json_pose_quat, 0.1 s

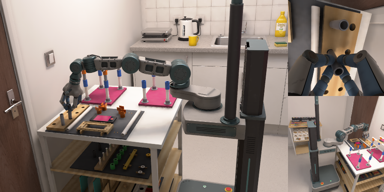R 828 105 895, 32 4 -95, 76 -61 23, 14, tips 0 -17 156, 16 0 156, 0 16 156, -17 0 156. Base. Camera -64 1465 1578, 28 -88 -38, -96 -28 -6
{"arm": {"position": [0.828, 0.105, 0.895], "rotation": [0.053, 0.882, 0.441, 0.156], "gripper": 0.014, "thumb": [0.000, -0.017, 0.156], "index": [0.016, 0.000, 0.156], "middle": [0.000, 0.016, 0.156], "ring": [-0.017, 0.000, 0.156]}, "base": [0.000, 0.000, 0.000]}

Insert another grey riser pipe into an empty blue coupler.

{"arm": {"position": [0.797, 0.085, 0.914], "rotation": [0.054, 0.883, 0.441, 0.154], "gripper": 0.001, "thumb": [0.000, -0.002, 0.147], "index": [-0.007, 0.000, 0.141], "middle": [0.000, -0.008, 0.140], "ring": [0.007, 0.000, 0.141]}}
